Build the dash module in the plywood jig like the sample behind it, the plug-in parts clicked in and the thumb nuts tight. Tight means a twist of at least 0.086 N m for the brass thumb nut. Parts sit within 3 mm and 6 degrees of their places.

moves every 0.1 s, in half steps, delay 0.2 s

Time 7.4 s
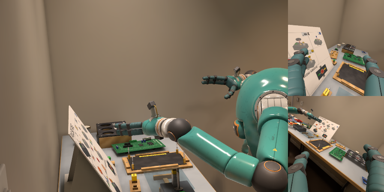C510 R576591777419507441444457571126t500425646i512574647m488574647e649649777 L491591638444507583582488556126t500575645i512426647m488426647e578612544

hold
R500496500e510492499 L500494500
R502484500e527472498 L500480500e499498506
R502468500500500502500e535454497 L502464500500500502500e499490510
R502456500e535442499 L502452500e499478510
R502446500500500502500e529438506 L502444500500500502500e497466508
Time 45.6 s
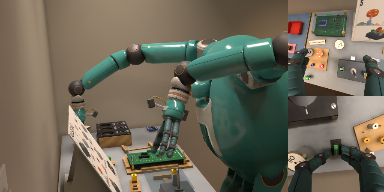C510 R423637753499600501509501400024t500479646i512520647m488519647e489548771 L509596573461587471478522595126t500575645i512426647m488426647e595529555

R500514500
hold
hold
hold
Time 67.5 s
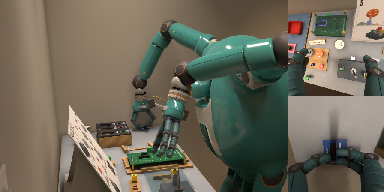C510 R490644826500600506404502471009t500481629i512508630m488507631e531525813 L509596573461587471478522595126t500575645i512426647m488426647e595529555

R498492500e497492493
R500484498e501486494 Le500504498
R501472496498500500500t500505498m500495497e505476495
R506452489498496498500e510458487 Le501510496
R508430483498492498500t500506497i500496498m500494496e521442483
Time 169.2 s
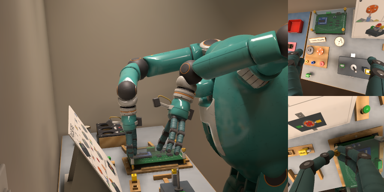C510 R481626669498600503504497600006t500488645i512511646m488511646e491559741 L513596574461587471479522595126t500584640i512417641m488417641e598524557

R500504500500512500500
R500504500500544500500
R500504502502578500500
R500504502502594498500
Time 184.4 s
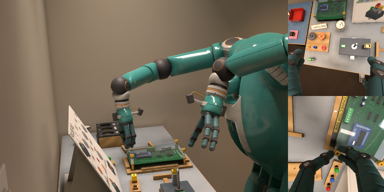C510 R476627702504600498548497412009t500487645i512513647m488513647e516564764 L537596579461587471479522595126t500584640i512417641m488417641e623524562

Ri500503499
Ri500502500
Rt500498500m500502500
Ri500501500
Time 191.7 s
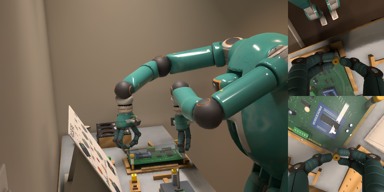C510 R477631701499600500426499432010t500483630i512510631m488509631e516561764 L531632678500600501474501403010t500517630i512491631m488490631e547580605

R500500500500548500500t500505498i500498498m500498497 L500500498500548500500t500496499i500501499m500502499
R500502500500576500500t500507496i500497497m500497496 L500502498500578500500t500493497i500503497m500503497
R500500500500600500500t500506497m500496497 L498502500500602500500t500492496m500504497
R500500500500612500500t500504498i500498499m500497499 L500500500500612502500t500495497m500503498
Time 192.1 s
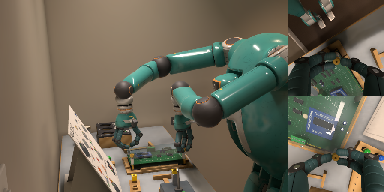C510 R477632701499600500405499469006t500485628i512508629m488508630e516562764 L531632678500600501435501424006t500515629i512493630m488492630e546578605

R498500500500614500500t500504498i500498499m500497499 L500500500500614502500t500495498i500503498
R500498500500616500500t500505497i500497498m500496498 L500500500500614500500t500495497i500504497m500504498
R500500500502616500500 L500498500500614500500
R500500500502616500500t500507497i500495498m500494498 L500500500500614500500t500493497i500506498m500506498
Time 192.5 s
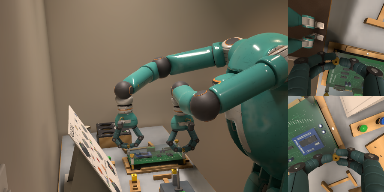C510 R477631701499600500414499551005t500485628i512508629m488508630e516563764 L531632678500600501400500497005t500515629i512493630m488492630e545572604

R500498500500614500500 L500500500500616500500
R500498500500614500500 L500498500500616500500
R500500500500616500500 L500500500500616500500
R500500500502616500500 L500500500500614500500
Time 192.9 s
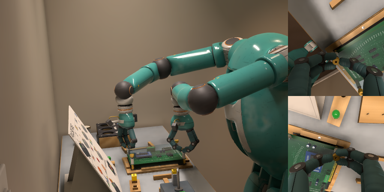C510 R477631701499600500470499596004t500486629i512507630m488507630e516564764 L531632678500600501424500565004t500514629i512493630m488493630e543567604

R500500500502614500500 L500500500500614502500
R500500500500614500500 L500500500500614502500
R500500500500616502500 L500500500500616500500
R500500500500616500500 L500500500500616500500
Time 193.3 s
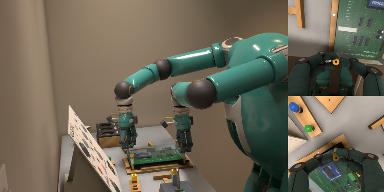C510 R477631701499600500561500579004t500486629i512508630m488507631e516565764 L531632678500600501509499600004t500514629i512493631m488493630e542563605

R500500500500614500500 L500500500500614500500
R500500500502614500500e504516499 L500500500500614500500
R500500500502614500500 L500500500500616500500
R500500500500616500500 L500500500500616500500
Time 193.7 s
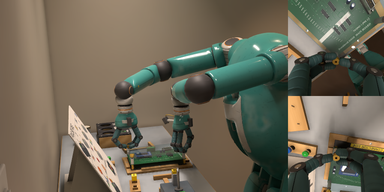C510 R477631701499600501600501507004t500486629i512508630m488507631e517567764 L531632678500600501581499559004t500514629i512493631m488493630e541559605

R500500500500616500500 L500500500500614500500
R500500500500614500500 L500500500500614500500e497478504
R500500500500614500500 L500500500500616500500
R500500500502616500500 L500500500500616500500
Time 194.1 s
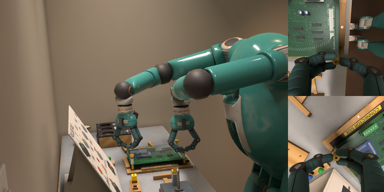C510 R477631701499600500578501438004t500486629i512508630m488507631e518570764 L531632678500600501599500489004t500514629i512493631m488493630e541556606

R500500500502616500500 L500500500500614500500
R500500500500614500500 L500500500500614500500
R500500500500606500500 L500500500500608500500
R500500500500568500500 L500500500500568500500
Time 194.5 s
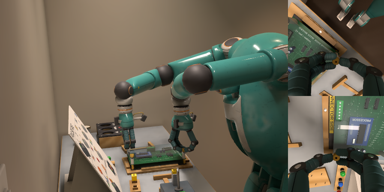C510 R477631701499600500495500400004t500486629i512508630m488507631e518572764 L531632678500600501549501413004t500514629i512493631m488493630e540553607

R500500500500526500500 L500500500500526500500
Lt500494497i500505497m500504498
Lt500495497i500504497m500503498
Rt500505498i500496499m500496498 Lt500496498i500503498m500502499
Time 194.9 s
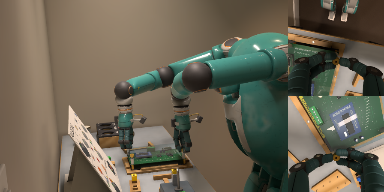C510 R477631701499600500475500403004t500486629i512508630m488507631e519573764 L532632678500600501530501405004t500514629i512493631m488493631e540552607

R500498500500498500500t500502499i500499499m500499499 L500498500500496500500t500499499i500501499m500501499
R500496500500494500500t500499500i500501500m500501500 L500496500500492500500t500501500i500499500m500499500
R500496500500484500500t500498500i500502500m500502500 L500496500500484500500t500502500i500498500m500498500
R500496500500468500500t500497500i500503500m500503500 L500496500500468500500t500503500i500497500m500497500
R500498500500436500500t500496499i500504499m500504499 L500498500500434500500t500504500i500496500m500496500
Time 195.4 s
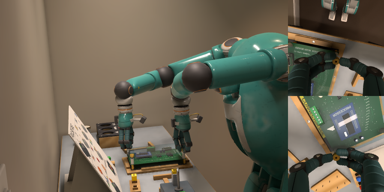C510 R477631701499600500481500402008t500485629i512509631m488509631e518573764 L532632678500600501536501407008t500516630i512492631m488491631e540552607

R500500500500406500500t500495499i500508499m500509499 L500500500500402500500t500506499i500490499m500491499
R500502500500392500500t500497500i500507500 L500500500500386500500t500503500i500492500m500493500e500510498
R500500500500390500500t500500501m500505500 L500500500500382500500t500499500
R500500500500390500500i500502501 L500500500500382500500i500498500
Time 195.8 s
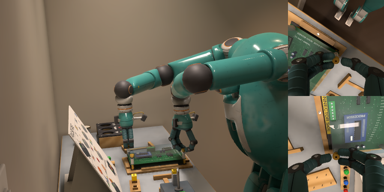C510 R477631701499600501531501405017t500480629i512514630m488514630e518570764 L531631678500600501578501438018t500521629i512486631m488486631e540554606

R500500498498390500500 L500500500500382500500
R500500500498388500500 L500500500500380500500
R500500500500388500500 L500500500500380498500e503512496
R500498500500390500500 L500500500502382500500
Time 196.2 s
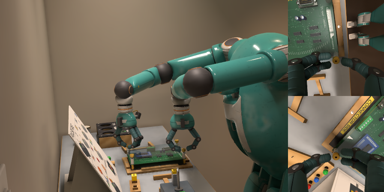C510 R477631701499600500590501457020t500481630i512518631m488518630e517568764 L531631678500600501598500520020t500519630i512482631m488483631e541557606

R500500500500390500500 L500500500500382500500
R500500500500390500500 L500500500500382500500
R500500500500388500500 L500500500500382500500
R500500500498388500500 L500500500500382500500
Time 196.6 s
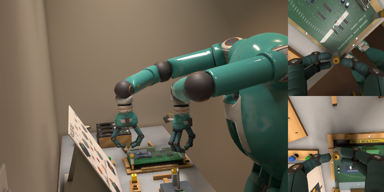C510 R477631701499600501593501536020t500481630i512518631m488518630e517566764 L531631678500600501547499588020t500519630i512482630m488483631e542560605

R500500500498390500500 L500500500500382500500
R500500500500390500500 L500500500500382500500e504514499
R500500500500390500500 L500502500500382500500
R500500500500390500500 L500500500500382500500
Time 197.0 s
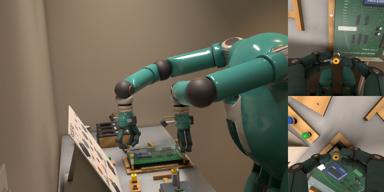C510 R477631701499600500527500596020t500481630i512518631m488518630e516564764 L531631678500600501453499588020t500519630i512482630m488483631e543564604

R500500500500388500500 L502500500500382498500
R498498500500388500500 L500500500500382500500
R498500500500390500500 L500500500500380500500
R500500500500390500500 L500500500500380500500
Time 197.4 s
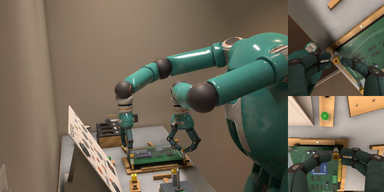C510 R477631701499600501448499586020t500481630i512518631m488518630e516563764 L531631678500600501402500521020t500519630i512482630m488483631e544569604

R502500500500390500500 L500500500500382500500e506520501
R500500500500390498500 L500500502500382500500
R500500500500388498500 L500500502500382500500
R500500500498388500500 L500500500500382500500
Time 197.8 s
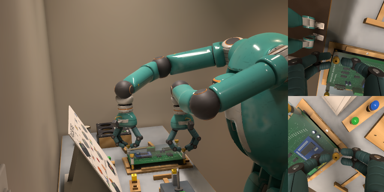C510 R477631701499600501405498531020t500481630i512518631m488518630e516562764 L531631678500600501415500448020t500519630i512482630m488483631e545574604

R500500500498388500500 L500502498500390500500
R500500500500390500500 L500500500500430500500
R500500500500398500500 L500500500500474500500
R500500500500434500500 L500500500
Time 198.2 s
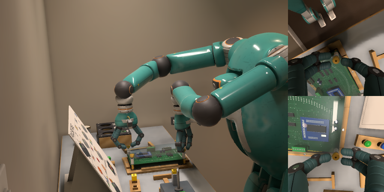C510 R477631701499600500412499452020t500481630i512518631m488518630e516561764 L531632678500600501479501402020t500519630i512482630m488483631e547580605

hold
R500500500500496500500
hold
Rt500505500i500495500m500496501 Lt500496500i500504500m500504500
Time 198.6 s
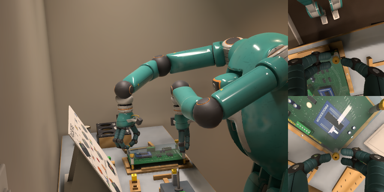C510 R477631701499600500438500422020t500481630i512518631m488518630e516560764 L531631678500600501484501401020t500519630i512482630m488483631e547580605

R500500500500502500500t500506500 L500502500500502500500t500495500i500505500m500505500
R500502500500504500500i500495500m500495500 L500504500500504500500t500495500m500505500
R500502500500506500500t500499500i500495500m500494500 L502502500500506500500t500501500i500505500m500505500
R500502500500506500500i500495500m500494500 Li500505500m500505500
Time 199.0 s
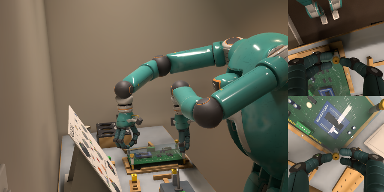C510 R477631701499600500436500423011t500486630i512513631m488514631e516560764 L531632678500600501482501402011t500515630i512486631m488487631e547580605

R500500500500506500500i500495500m500495500 L500500500500506500500i500505500m500505500
R500500500500510500500i500494500m500499500 L500502500500510500500i500505500m500500499
R500500500500526500500t500502499i500499499m500498499 L500502500500526500500i500505500
R500502500500546500500t500505498i500498498m500497498 L500500500500546500500t500499500i500500499m500501499
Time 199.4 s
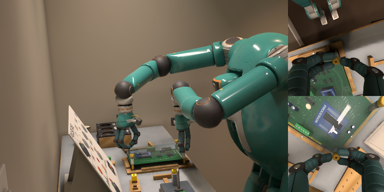C510 R477631701499600500433499426009t500483630i512509631m488510631e516561764 L532632678500600501477501403010t500517630i512491631m488490631e547580605

R500502502500578500500t500508496i500496496m500495496 L498500500500576500500t500496499i500501499m500504499
R500500500500602500500m500495497 L498500500500602500500t500495498
R500500500500614500500t500505497i500496498 L500500500500614500500i500502499
R500500500500616500500t500505497i500496498 L500500500500616500500t500496498i500503498m500503499
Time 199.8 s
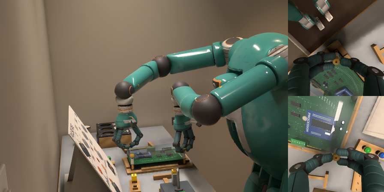C510 R477631701499600500402499481005t500486629i512508630m488508630e516561764 L531632678500600501424501435007t500515629i512492630m488491630e546576605

R500498500500618500500 L500500500500616500500t500496498i500504498
R500498500500618500500t500506497i500495498m500494498 L500500500500616500500t500495497m500504498
R500500500500618500500 L500500500500616500500t500494497i500504498
R500500500500616500500 L500500500500616500500i500504498m500505498
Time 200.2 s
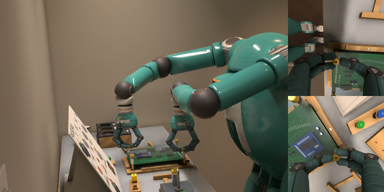C510 R477631701499600500415499553005t500486629i512508630m488508630e516562764 L531632678500600501400500504006t500515629i512493630m488492630e544571604

R500500500502616500500 L500498500500616500500t500494497
R500500500502616500500 L500498500500616500500t500493497i500506498m500506498
R500500500500618500500e502514502 L500500500500616500500m500506497e492472501
R500500500500618500500 L500500500500616500500
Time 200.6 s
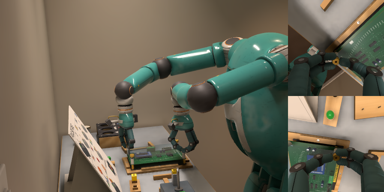C510 R477631701499600501496499600004t500486629i512507630m488508630e516563764 L531632678500600501446500584005t500514629i512493630m488493630e543566605

R500500500500616500500 L500500500500616500500
R500500500500616500500 L500500500502616500500
R500500500500618500500 L500500500502614500500
R500500500500618500500 L500500498500616502500
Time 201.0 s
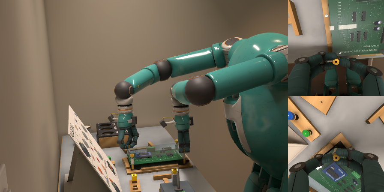C510 R477631701499600500565500576004t500486629i512507630m488508630e517566764 L531632678501600501518499598004t500514630i512494630m488493630e542561605

R500500500500616500500 L500500498500616502500
R500500500502616500500 L500500500500616500500
R500500500502618500500 L500500500500616500500
R500500500500618500500 L500498500500616500500
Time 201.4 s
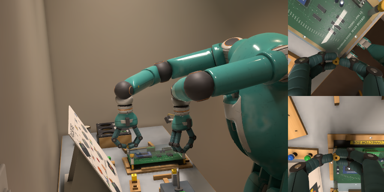C510 R477631701499600501599501489004t500486629i512507630m488508630e517568764 L531632678500600501591499542004t500514630i512494630m488493630e541558605

R500500500500616500500 L500498498500616500500
R500498500500616500500 L500500498500616500500
R500498500500616500500 L500500500500616500500
R500500500502618500500 L500500500500616500500
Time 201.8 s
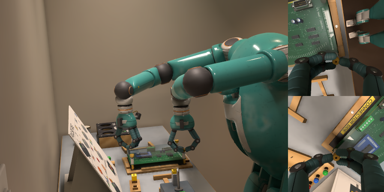C510 R477631701499600500557501418005t500486629i512508630m488508631e518570764 L531632678500600501591500459004t500514630i512493631m488493630e540555606

R500500500502618500500t500508497i500495498m500494497e505520497 L500500500500616500500e497480504
R500500500500608500500 L500500500500608500500
R500500500500568500500 L500500500500568500500
R500500498500526500500 L500498500500526500500
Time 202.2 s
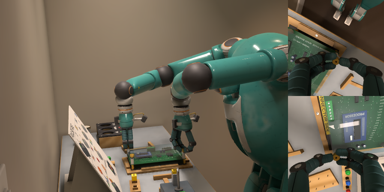C510 R477631701499600500487500401004t500486629i512508630m488508630e518573764 L532632678501600501541501409004t500514630i512493631m488493630e540551607

Rt500505497i500496498m500495497
hold
R500500500t500504498i500497499m500496498 Lt500494497i500504498m500504498
R500498500500498500500t500502499i500499499m500499499 L500498500500496500500t500498499i500501499m500502499
R500496500500494500500t500499500i500501500m500501500 L500496500500494500500t500501500i500499500m500499500
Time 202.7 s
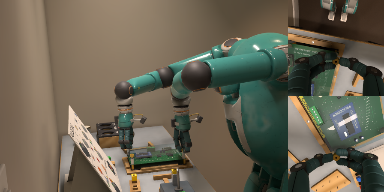C510 R477631701499600500476500403004t500486630i512508631m488508631e519574764 L532632678501600501531501405004t500514630i512494631m488493630e540551607

R500496500500484500500t500498500i500502500m500502500 L500496500500484500500t500502500i500498500m500498500
R500498500500468500500t500497500i500503500m500503500 L500498500500468500500t500503500i500497500m500497500
R500498500500436500500t500496499i500504499m500504499 L500498500500434500500t500504499i500496499m500496499
R500500500500406500500t500494499i500509499m500509499 L500500500500400500500t500506500i500490499m500491499
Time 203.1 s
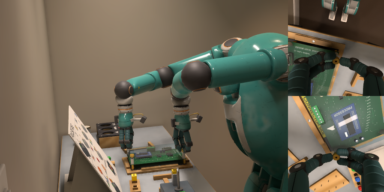C510 R477631701499600500484500401008t500484630i512510631m488509631e518573764 L532632678501600501539501408009t500516630i512491631m488491631e540551607

R500500500500394500500t500497500i500507500 L500500500500384500500t500503500m500493500
R500502500500390500500t500501500m500505500 L500500500500382500500t500499500i500494500
R500500500500388500500t500502500 L500500500500382500500
R500500500500390500500 L500502500500382500500e503510496
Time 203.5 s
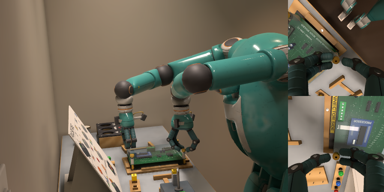C510 R477631701499600501558501419021t500480630i512517631m488518630e518570764 L531631678500600501594500467021t500521630i512482630m488483630e540554606

R500498500500390500500 L500500500500382500500
R500500500500388500500 L500500500500382500500
R500500500500388500500 L500500500500382500500
R500500500498390500500 L500500500500382500500
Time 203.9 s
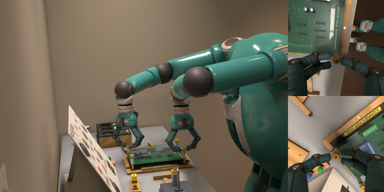C510 R477631701499600501597502477019t500481629i512518631m488518630e517568764 L531631678500600501591499541019t500519630i512482630m488483631e541557606

R500500500498390500500 L500500500500382500500
R500500500500390500500 L502500500500382500500
R500500500500390500500 L500500500500382500500e503512496
R500498500500388500500 L500500500500382500500
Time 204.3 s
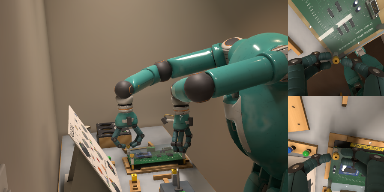C510 R477631701499600500584501555019t500481629i512518631m488518630e517566764 L531632678500600501527499596019t500519630i512482630m488483631e542561605

R500500500500388500500 L500500500500382500500
R500500500500390500500 L500500500500382500500
R500500500500390500500 L500500500500382500500
R500500500500390500500 L500500500500382500500
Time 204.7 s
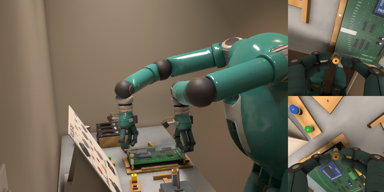C510 R477631701499600500507500600019t500481629i512518631m488518630e516564764 L531631678500600501435499576019t500519630i512482630m488483631e543565604

R500500500500388500500 L502500502500382500500
R498500500500388500500 L502500500500382500500e506518499
R500498500500390500500 L500500500500382500500
R500500500500390500500 L498500500500380500500
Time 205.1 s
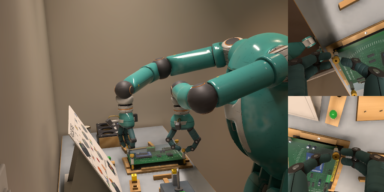C510 R477631701498600501432499573019t500481629i512518631m488518630e516563764 L532632678500600501400500500019t500519630i512482630m488483631e544569604

R500502502500390498500 L500502500500382498500
R500500500500388498500 L500500500500382500500
R500498500498388500500 L500500500500382500500
R500500500498390500500 L500500500500390500500e506520501
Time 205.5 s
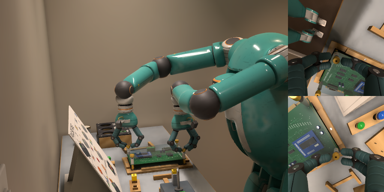C510 R477631701499600501400499500019t500481629i512518631m488518630e516561764 L531631678500600501436501423019t500519630i512482630m488483631e546575605

R500500500500390500500 L500500500500430500500
R500500500500396500500 L500500500500474500500
R500500500500434500500
R500500500500476500500
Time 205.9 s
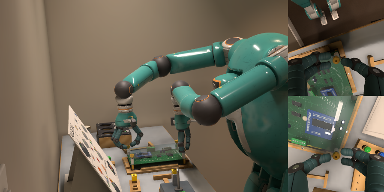C510 R477631701499600500430499429019t500481629i512518631m488518630e516561764 L531631678500600501483501401019t500519630i512482630m488483631e546578605

hold
hold
R500502500500502500500t500504500i500495500m500496500 L500502500500502500500t500494500i500504500m500504500
R500504500500504500500t500505500 L500504500500504500500t500493500i500505500m500505500
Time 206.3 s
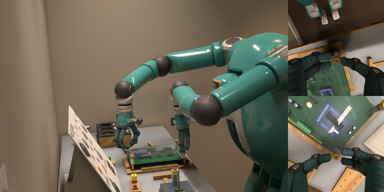C510 R477631701499600500438500422019t500481629i512518631m488518630e516561764 L531631678500600501483501401019t500518630i512482630m488483631e546578605

R500504500500506500500t500505500i500495499m500495500 L500504498500504500500m500505500
R500502500500506500500t500501500i500495499m500495500 L500502500500506500500t500501499i500505500m500505500
R498500500500506500500t500498500i500495500m500495500 L500500502500506500500i500505500m500505500
R498500498500510500500i500495500m500495500 L500500502500508500500t500503500i500505500m500501500
